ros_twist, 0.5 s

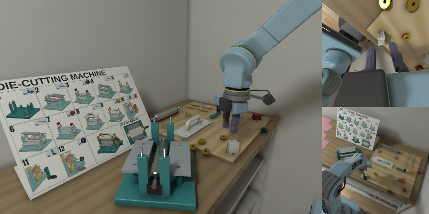R 395 -33 103, 1 0 -100, 83 -56 1, 29. Base. Camera 227 464 336, 64 -70 -32, -75 -66 -3

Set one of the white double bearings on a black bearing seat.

twist: {linear: {x: -0.012, y: -0.022, z: -0.029}, angular: {x: 0.01, y: 0.00, z: -0.15}}
gripper: {position: 0.029}
cmd_vel: {linear: {x: 0.000, y: 0.000}, angular: {z: 0.000}}
